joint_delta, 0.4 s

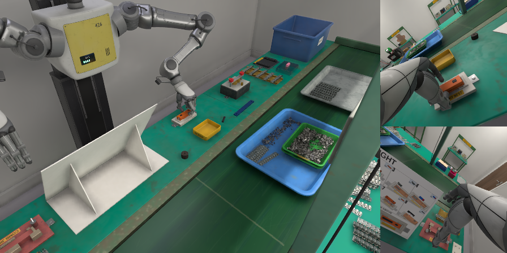R joints 9 134 -28 129 89 -21 43, 493 -501 1049, 0 0 -100, 100 0 0, 104, tips 9 -10 133, 25 112 135, 7 113 135, -11 113 131. L joints 57 67 -101 139 4 -73 112, 486 201 793, 7 -6 -100, -100 -4 -7, 16, tips 16 -28 122, 17 -73 124, 7 -47 80, -11 -44 71. Torso joints 666. Base. Camera 1193 -588 1552, -51 59 -62, 76 65 0

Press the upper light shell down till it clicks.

R500500500500502500499500 L516507494511510498502501t500501500i500500500m500500500r500500499 B500500500
